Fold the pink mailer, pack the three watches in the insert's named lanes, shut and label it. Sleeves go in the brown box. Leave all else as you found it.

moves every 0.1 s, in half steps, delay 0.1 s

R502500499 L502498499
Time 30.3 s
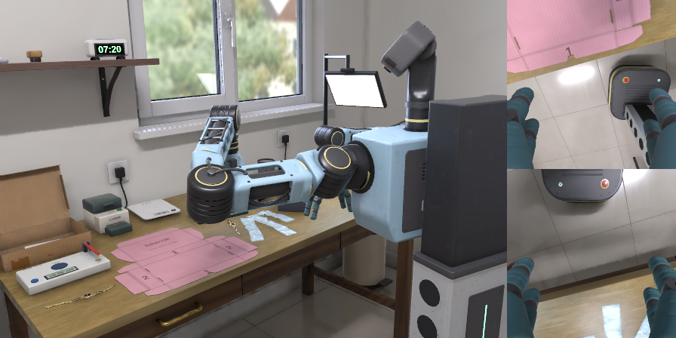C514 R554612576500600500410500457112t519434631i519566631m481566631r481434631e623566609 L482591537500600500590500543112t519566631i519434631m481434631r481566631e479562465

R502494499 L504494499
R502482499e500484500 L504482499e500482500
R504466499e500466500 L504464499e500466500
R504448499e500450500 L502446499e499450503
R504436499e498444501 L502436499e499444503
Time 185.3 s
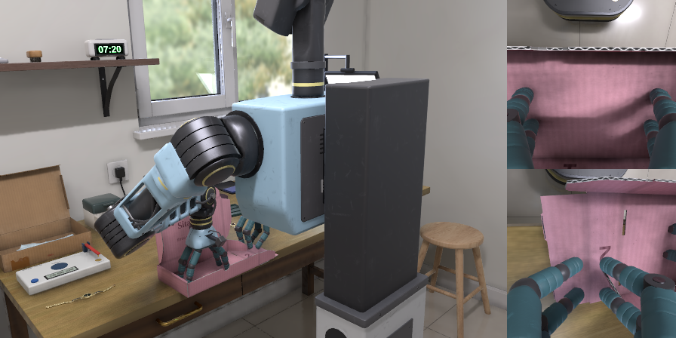C514 R494635572477595479431469435016t519484631i519516631m481516631r481484631e581571575 L463640535500600500427500431112t519567631i519434631m481434631r481566631e435580464

R459498462 Li500503501
R455500472 Lr500496502
R455500481
R456500486 Li500503501m500503502
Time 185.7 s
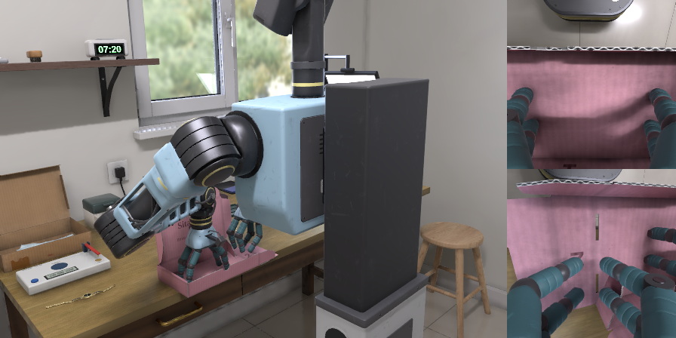C514 R488635566477595479431469435016t519484631i519516631m481516631r481484631e577573574 L463640535500600500427500431112t519566631i519433631m481434630r481566631e435580464

R456502495
R456502500
R468502503
R486500501 Lr500496502
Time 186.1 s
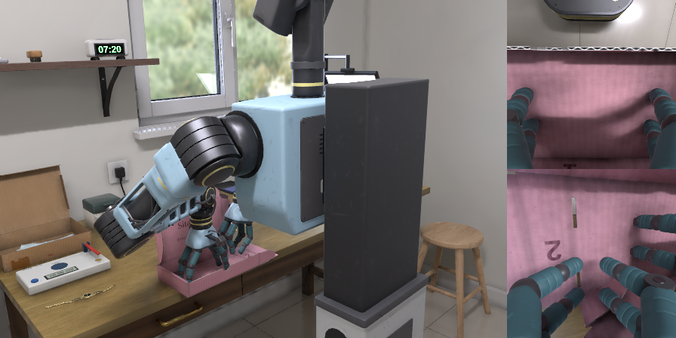C514 R481636565477595479431469435016t519484631i519516631m481516631r481484631e570575574 L463640535500600500427500431112t519566631i519434631m481433631r481566631e435580464

R524498500
R555494502
R571486511
R567474521
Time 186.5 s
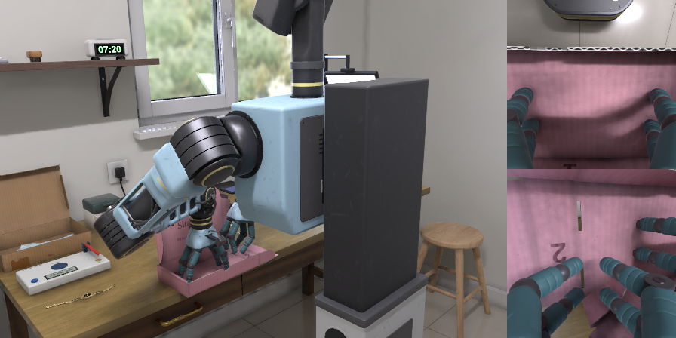C514 R485635566477595479431469435016t519484631i519516631m481516631r481484631e571575574 L463640535500600500427500431112t519566631i519434631m481433631r481566631e435580464

R552460526 Li500503501
R538450527
R522458518 Lm500504501
R510476509 Lr500495502
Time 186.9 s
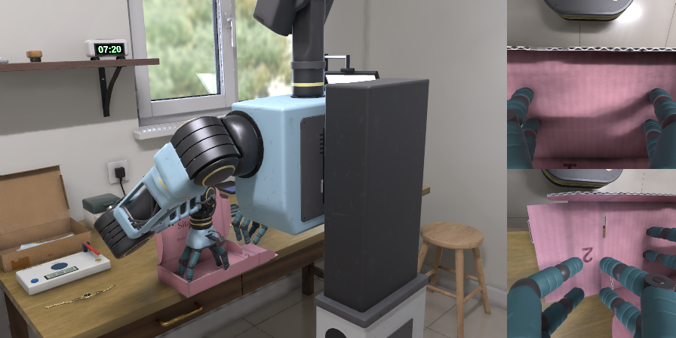C514 R493629570477595479431469435016t519484631i519516631m481516631r481484631e581570575 L463640535500600500427500431112t519566631i519434631m481434631r481566631e435580464

Li500504502
hold
Lt499496501
hold
hold
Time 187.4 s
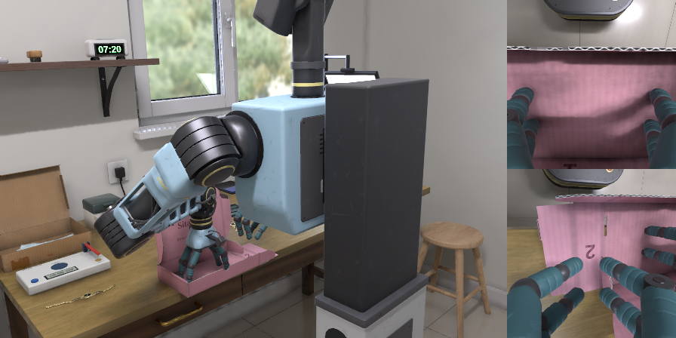C514 R494627571477595479431469435016t519484631i519516631m481516631r481484631e582569576 L463640535500600500427500431112t518566631i519434631m481434631r481566631e435580464

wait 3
R529496492 Lt500496502
R559490483
R592484474 Lr500494502
R608484466 Lm500503502
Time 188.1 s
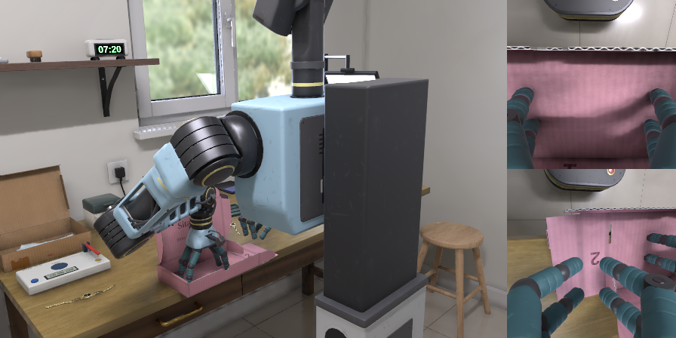C514 R499626569477595479431469435016t519484631i519516631m481516631r481484631e586567576 L463640535500600500427500431112t519566631i519434631m481434631r481566631e435580464

R595506459
R568532456
R532556462 Lm500504502
R506564476
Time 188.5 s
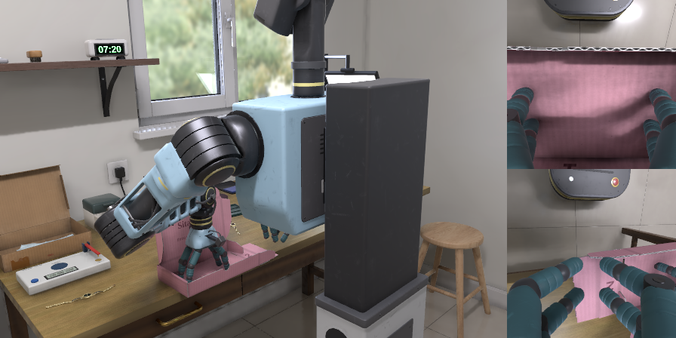C514 R514628563477595479431469435016t519484631i519516631m481516631r481484631e600559573 L463639535500600500427500431112t519566631i519434631m481434631r481566631e435580464

R486552495
R474532514
R466514525 Lm500504501
R462504530
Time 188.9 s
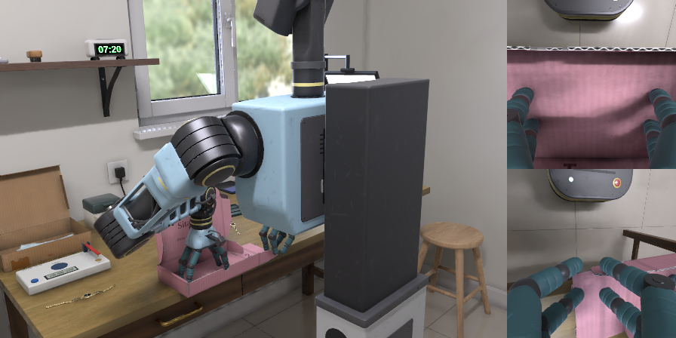C514 R512636562477595479431469435016t519484631i519516631m481516631r481484631e599563572 L463639535500600500427500431112t519566631i519434631m481434631r481566631e435580464

R453500527
R444498522
R440498510e445524509
R439498495
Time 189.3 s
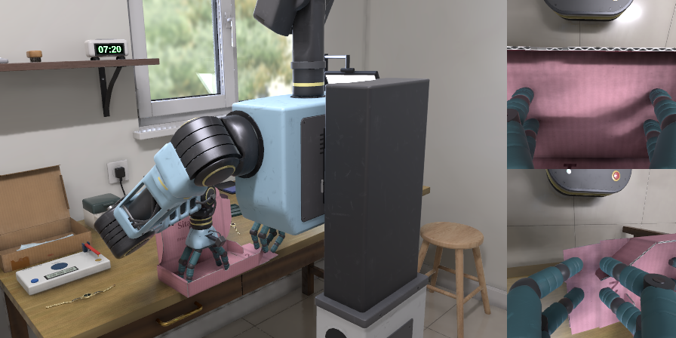C514 R504636567477595478431469435016t519484631i519516631m481516631r481484631e592567573 L463639535500600500427500431112t519566631i519434631m481434631r481566631e435580464

R444498481
R452500469i500500501 Li500505501
R460500463
R470500459
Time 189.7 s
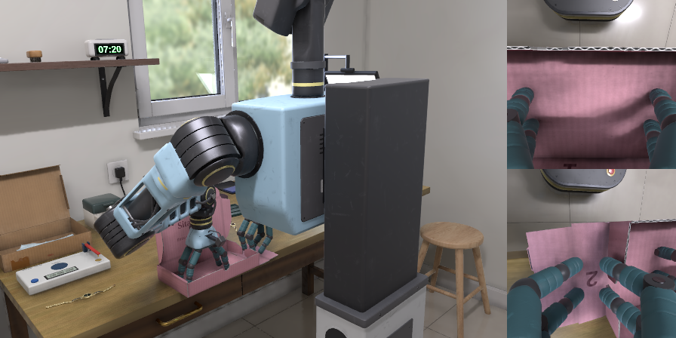C514 R496636564478595479431469435016t519484631i519516631m481516631r481484631e584571574 L463640535500600500427500431112t519566631i519434631m481434631r481566631e435580464

R478500456 Lt500495502
R484502455i500501500
R493502455
R497502456 Li500504502
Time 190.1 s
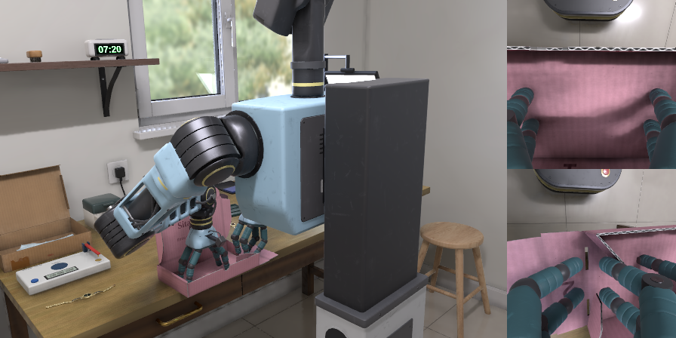C514 R492636557477595479431469435015t519484631i519516631m481516631r481484631e580574573 L463640535500600500427500431112t519566631i519434630m481434631r481566631e435580464

R500500467
R499500486 Lm500505502
R502500524
R506496555
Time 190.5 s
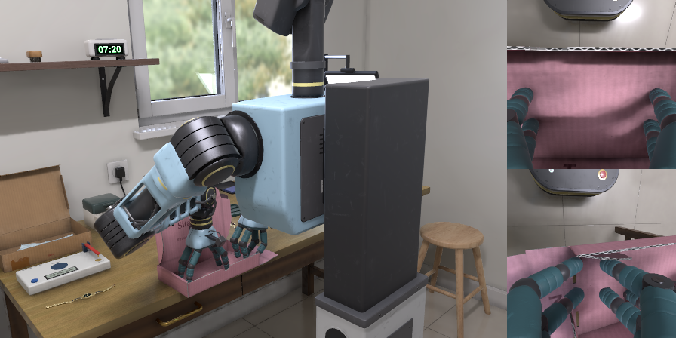C514 R492636553477595479431469435016t519484631i519516631m481516631r481484631e580575572 L463640535500600500427500431112t519566631i519434631m481434631r481566631e435580464

R516486569
R525474564 Li500505503
R530458553
R528448537
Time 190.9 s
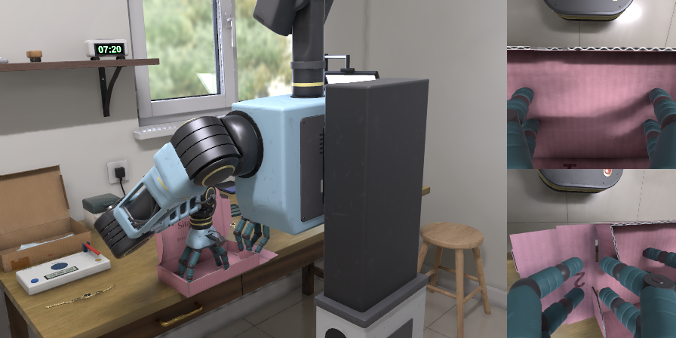C514 R495633563477595479431469435016t519484631i519516631m481516631r481484631e582572574 L463639535500600500427500431112t519566631i519434631m481434631r481566631e435580464

R518458522 Li500505502
R510476509
hold
R500498500
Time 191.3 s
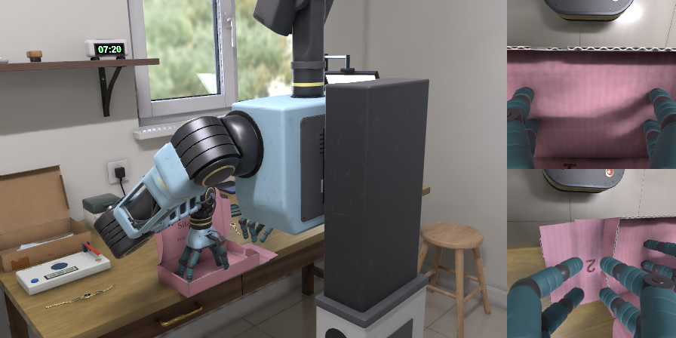C514 R498627567477595479431469435016t519484631i519516631m481516631r481484631e586568575 L463639535500600500427500431112t519566631i519434632m481434631r481566631e435580464

Li500505501
hold
R513502498495504509500t500498500i500502500m500502500r500498500
R537506493484512523500
R566510490475520536500 Lr500494502
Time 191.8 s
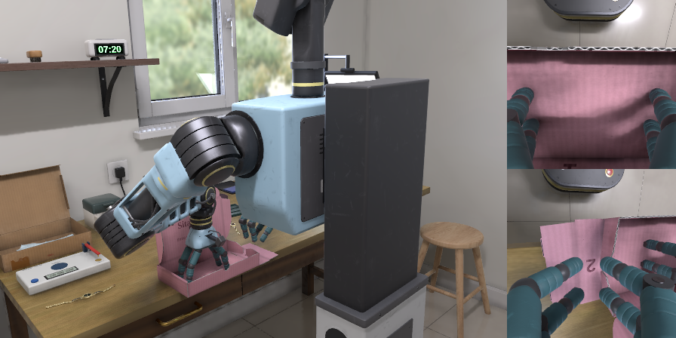C514 R498627566476595478431468435017t519484631i519517631m481516631r481484631e587568575 L463640535500600500427500431112t519566631i519434631m481434631r481566631e435580464

R589514486469526545500
R598514485468528547500 Li500505502
R600512486469528548500
R595520492471528546500 Lt499495501
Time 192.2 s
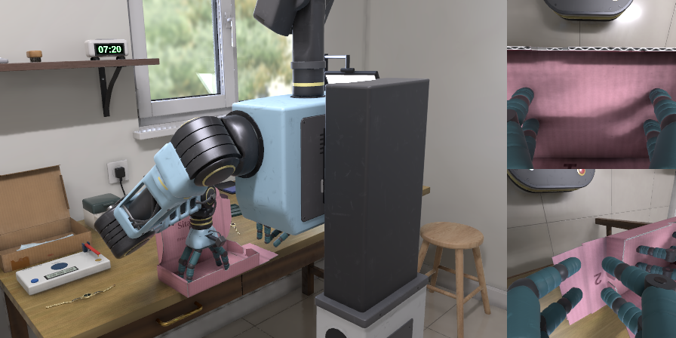C514 R512629563450580467435440453020t519482631i519518631m481518631r481482631e609552569 L463640535500600500427500431112t519566631i519434631m481434631r481566631e435580464

R583544498472530545500
R567570507475530539500
R543590512483524530500
R515592511489516520500
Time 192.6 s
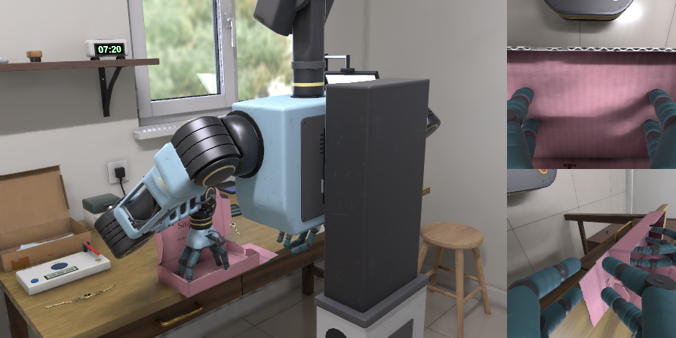C514 R523634562430561464446421472020t519482631i519518631m481518631r481482631e614546567 L463640535500600500427500431112t518566631i519434631m481434631r481566631e435580464

R479580508
R453560503
R442534495 Lt500496502
R447508492501500499500
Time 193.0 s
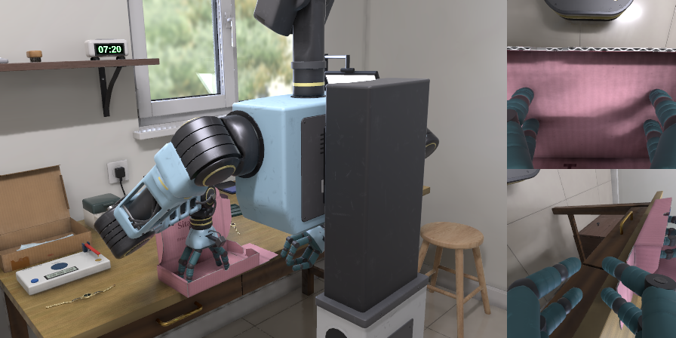C514 R523647563422553466452415479020t519482631i519518631m481518631r481482631e611560564 L463640535500600500427500431112t518566631i519434631m481434631r481566631e435580464

R466482493504496493500
R481464497507492487500 Lt500495502r500493502
R488452495508488483500m500507503 Li500505502
R487450496509484481500t500499501i500501500m500512504r500499500 Lt500495503m500504501
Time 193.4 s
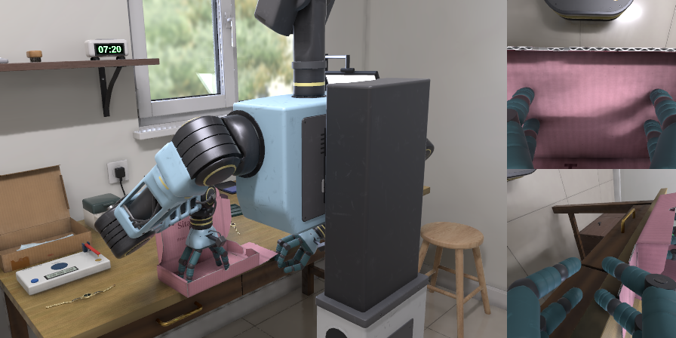C514 R517647563424555466450417477020t519482631i519518631m481510628r481482631e609562565 L463640535500600500427500431112t518567631i519435631m481435631r481567631e435580464

R480450501510478480500m500514505 Lt500494503r500493503
R478454507513472477500t500499500m500514503 Lr500493503
R476456514516470474500m500510502
R474460517517470472500t500498500i500501500m500508501r500498500 Li500505502
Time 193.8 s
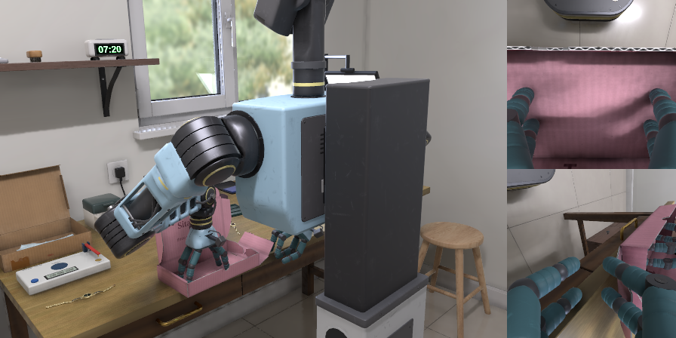C514 R515639563434564461445424467022t519481631i519519631m481520632r481481631e608555569 L463639535500600500427500431112t518566632i519434631m481434631r481566631e435580464

R465462517519474474500m500506500
R458464519522478474500t500499500m500503500
R453464519520480475500
R451466518522484476500t500498500i500503500m500501500r500498500e449510526 Lt500495501i500505502m500504502
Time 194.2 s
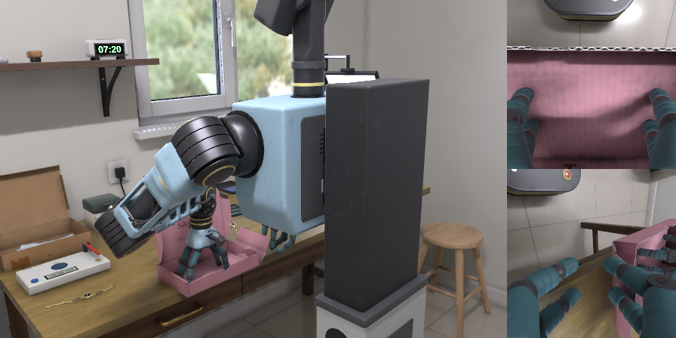C514 R510633566453578460440438449024t519479631i519520632m481526632r481480631e601556574 L463639535500600500427500431112t519566632i519434631m481434631r481566631e435579464

R451470515520490478500m500501499
R449474511519496479500m500500499
R448476509518498481500m500500499
R452480508515500484500m500499500
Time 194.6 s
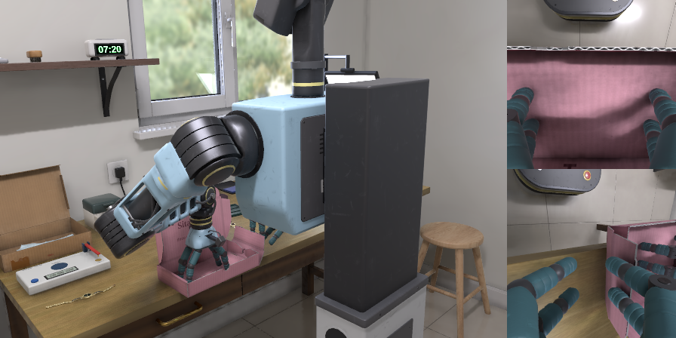C514 R503629569464587466437450441028t519478631i519522632m481526631r481478631e595557577 L463640535500600500427500431112t519566631i519434631m481434631r481566631e435579464

R466486504512500490500m500499500
hold
Rm500499500
hold
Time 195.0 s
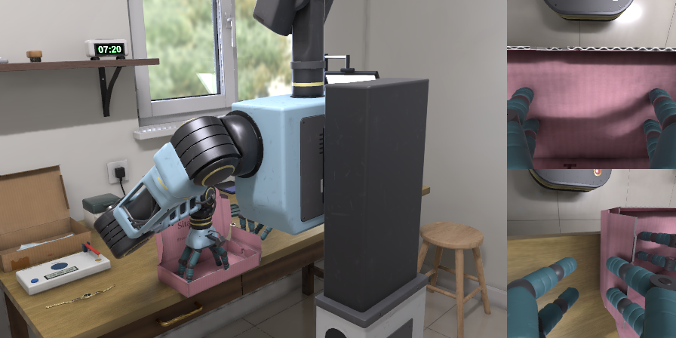C514 R497626570470591472434459437029t519478631i519523632m481524631r481478631e588559579 L463640535500600500427500431112t519566631i519434631m481434631r481566631e435579464

hold
R488498489500500497500
R478494477
R469492469503500497500 Lm500505502
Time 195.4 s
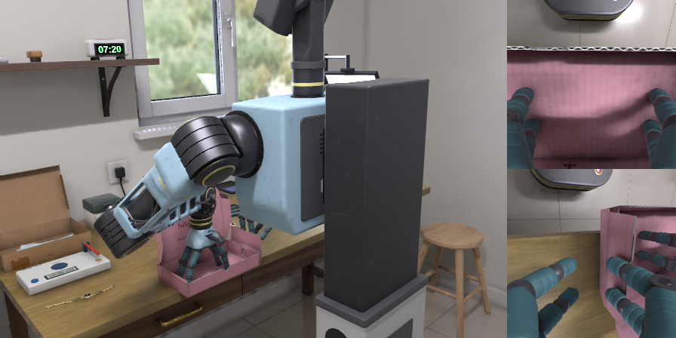C514 R496626569471592472434460437029t519478631i519523631m481523631r481478631e586560579 L463640535500600500427500431112t519566631i519434631m481434631r481566631e435579464

R465492467504500496500
R463500466
R465512467501500499500
R472520474497500503500i500501500
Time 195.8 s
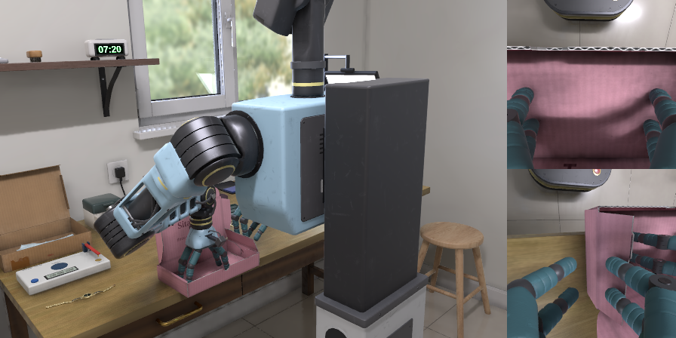C514 R492625565473593474433462436028t519478631i519522631m481522631r481478631e582561580 L463640535500600500427500431112t519566631i519434631m481434631r481566631e435579464

R482524481492500509500i500502500 Lr500493503
R490526488489500512500i500503500
R493526490491500510500t500501500i500502500m500500501r500501500 Lt500496502
R493520493501500499500
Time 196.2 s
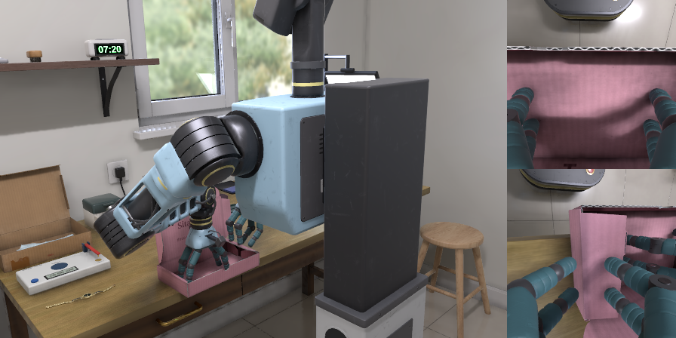C514 R488628561470591471434458438027t519478631i519521631m481522631r481478631e580564579 L463639535500600500427500431112t519566631i519434631m481434631r481566631e435579464

R493514493514500485500
R494510495523500475500i500499501
R494508495527500471500i500499500
R494506495531500469500 Lr500493502
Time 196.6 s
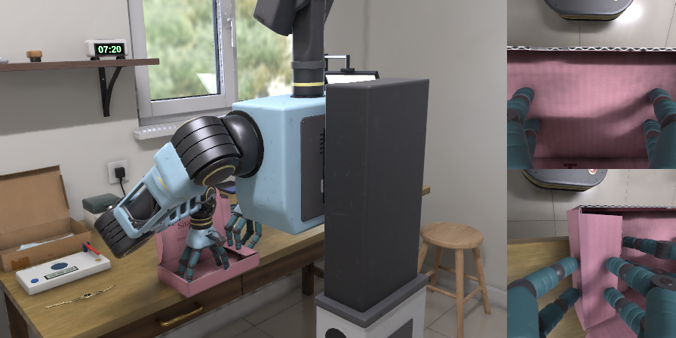C514 R487631560474593474433463436028t519479631i519522631m481521631r481479631e576565579 L463639535500600500427500431112t519566631i519434631m481434631r481566631e435579464

R496506496530500470500
R494504497522500479500
R496504499512500487500
Rm500501500
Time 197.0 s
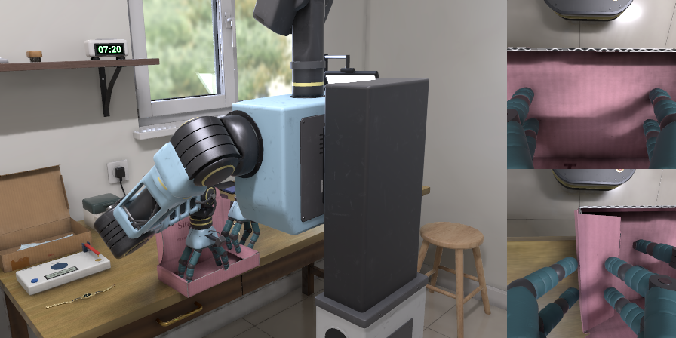C514 R487632560488599489428484432026t519479631i519521631m481521631r481479631e567566579 L463639535500600500427500431112t519566631i519434631m481434631r481566631e435579464

R500502500
hold
hold
R500506500504500496500t500503499i500497499m500496499r500505499
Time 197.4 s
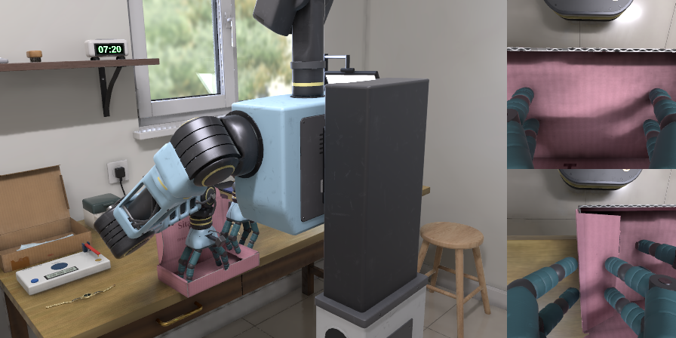C514 R487632560491599492428488432027t519479631i519521631m481522631r481479631e566566579 L463639535500600500427500431112t519566631i519434631m481434631r481566631e435579464

R500510500509500490500t500506498i500491498m500490497r500510497
R499514499512500487500t500510497i500486496m500484495r500516495
R499514499515500484500t500507498i500489497m500488496r500512496
R497512497515500484500t500504499i500495499m500495499r500509497
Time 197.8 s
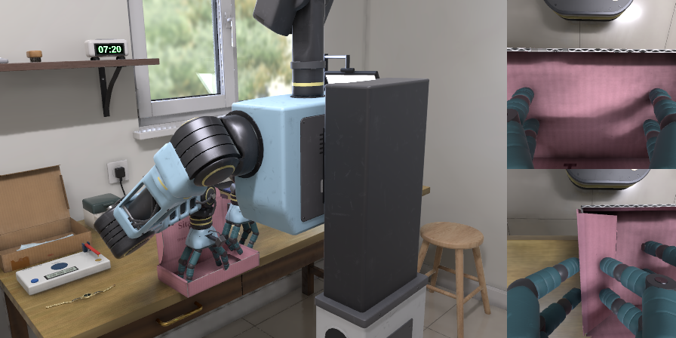C514 R487634561497600498427496431013t519484630i519513629m481513629r481484630e562567579 L463639535500600500427500431112t519566631i519434631m481434631r481566631e435579464

R496514496516500482500t500504499i500497499r500509497
R497514497516500482500t500504499i500497499m500497500r500509497 Lm500504501
R500514497514500485500t500505498i500496498m500496498r500510496
R503516503501500499500t500505498i500496498m500496498r500511496
